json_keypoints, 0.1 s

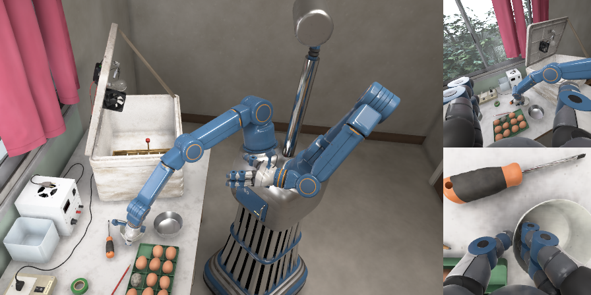R 638 -252 34, 15 -21 -97, -71 -70 4, 3, tips 0 -14 117, 15 11 121, -14 12 121. L 384 93 574, 44 -89 -10, -89 -42 -15, 115, tips 0 72 116, 15 -71 117, -15 -71 117. Camera 1001 630 1357, -53 -54 -65, -75 65 7
{"right": {"points": [618.9, -226.9, 149.5, 645.6, -244.0, 33.2, 629.5, -259.9, 34.1], "thumb": [0.0, -13.8, 117.0], "index": [15.2, 10.7, 120.7], "middle": [-14.3, 12.2, 121.2]}, "left": {"points": [331.5, 200.5, 586.6, 323.9, 65.0, 563.8, 444.2, 121.7, 584.5], "thumb": [0.0, 72.0, 115.6], "index": [15.2, -70.7, 117.3], "middle": [-15.2, -70.7, 117.3]}}

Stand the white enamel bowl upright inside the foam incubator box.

{"right": {"points": [619.0, -226.6, 147.8, 644.8, -244.5, 31.6, 630.5, -258.5, 32.3], "thumb": [0.0, -5.8, 111.1], "index": [15.2, 2.7, 116.7], "middle": [-15.3, 2.2, 115.2]}, "left": {"points": [332.0, 200.4, 586.5, 324.4, 64.9, 563.7, 444.8, 121.6, 584.3]}}
